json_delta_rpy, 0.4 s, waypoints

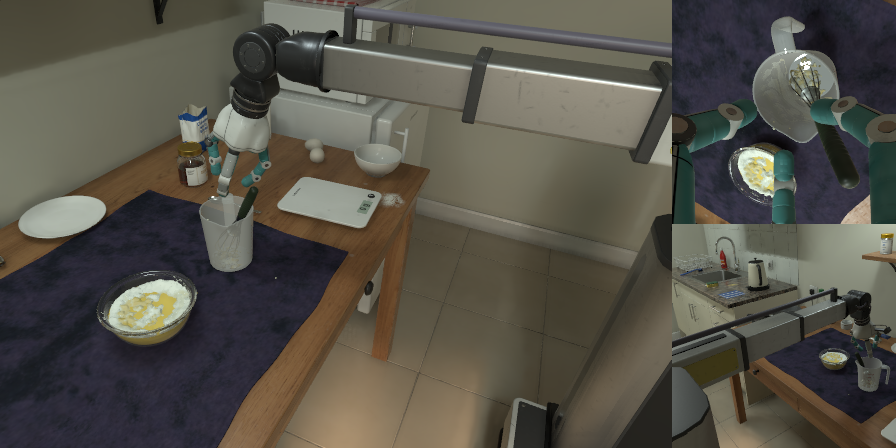R 87 -879 190, 0 -33 -94, 20 93 -32, 48, tips 0 -32 146, 27 16 147, -27 16 146. Camera 695 -427 598, -77 -31 -56, -40 92 5

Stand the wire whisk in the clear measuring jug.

{"arm": {"position": {"x": 2.9, "y": 20.7, "z": 26.0}, "rotation": {"roll": -13.5, "pitch": 3.0, "yaw": -0.8}, "grip": 0.57, "thumb": {"thumb_x": 0.0, "thumb_y": -17.6, "thumb_z": 0.0}, "index": {"index_x": 15.5, "index_y": 8.8, "index_z": 0.1}, "middle": {"middle_x": -15.6, "middle_y": 9.1, "middle_z": 0.1}}}
